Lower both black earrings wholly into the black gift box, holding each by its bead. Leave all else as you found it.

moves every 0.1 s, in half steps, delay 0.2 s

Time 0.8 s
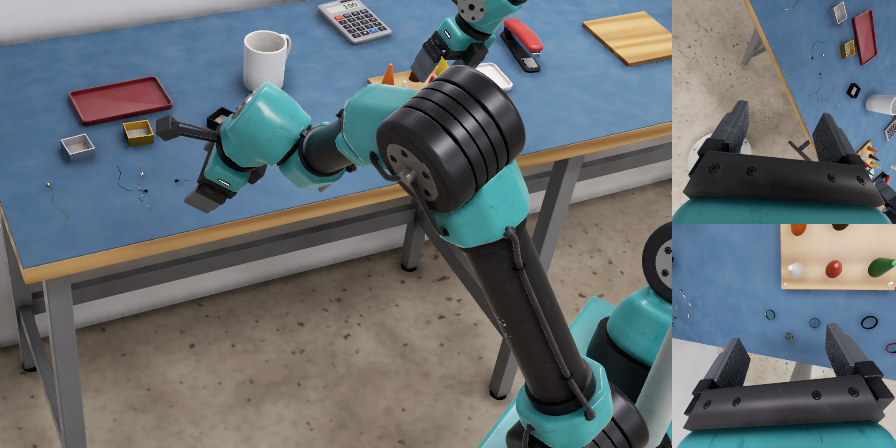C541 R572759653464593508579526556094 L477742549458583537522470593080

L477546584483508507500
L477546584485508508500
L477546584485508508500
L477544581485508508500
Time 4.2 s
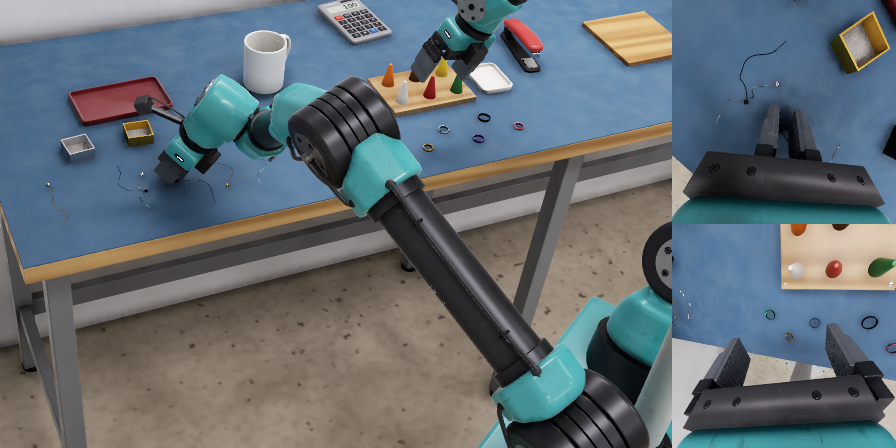C541 R572759653464593508579526556094 L457785602452586520538500593016

L500504500
L500504500
L500500500
hold
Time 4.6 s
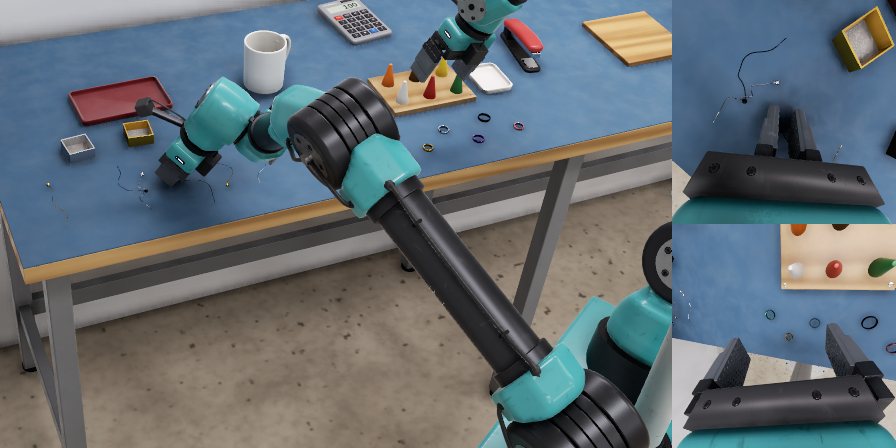C541 R572759653464593508579526556094 L457786602452585520538500593016

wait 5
L500500500500500500485
hold
hold
hold
L500498500
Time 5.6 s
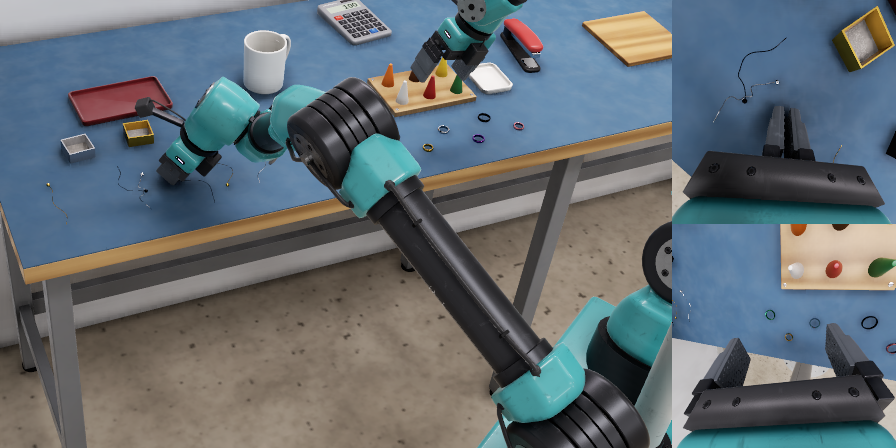C541 R572759653464593508579526556094 L457786602452586520538500593005

L502492501
L502482501
L504468501
L509454502
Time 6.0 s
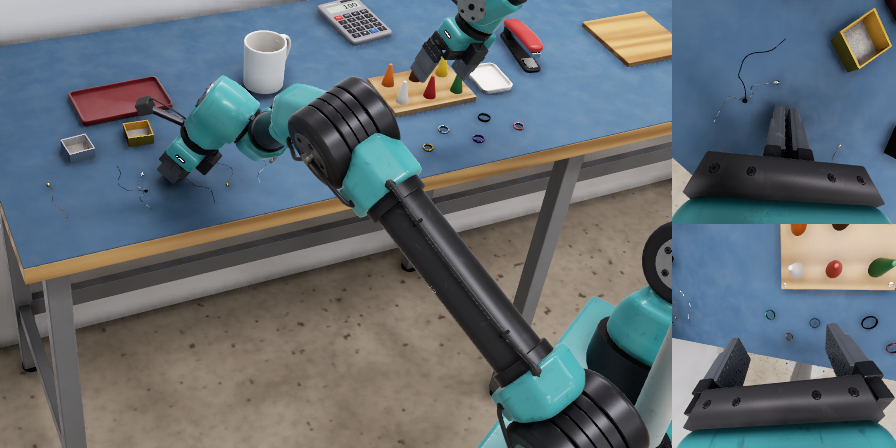C541 R572759653464593508579526556094 L457785602452586520538500593004

L512444505
L512444505
L514450505
L514458505
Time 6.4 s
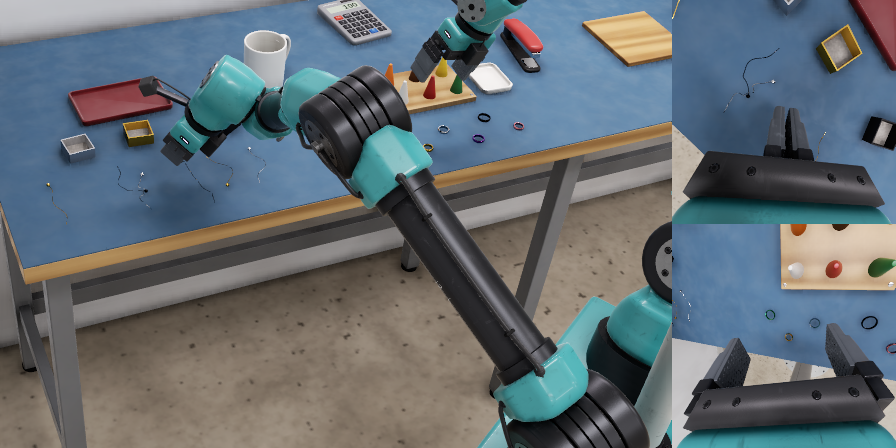C541 R572759653464593508579526556094 L459773603452585520538500593004

L510470504
L506484502
L503492503
hold
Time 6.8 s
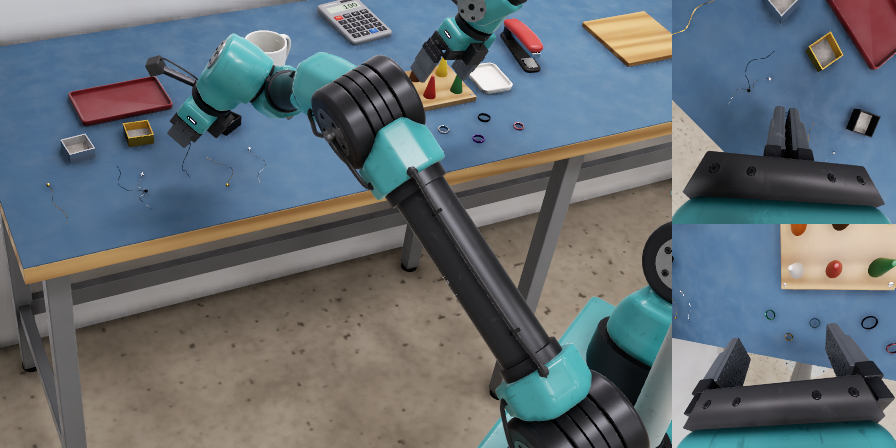C541 R572759653464593508579526556094 L461767603452586520538500593004

hold
hold
hold
hold
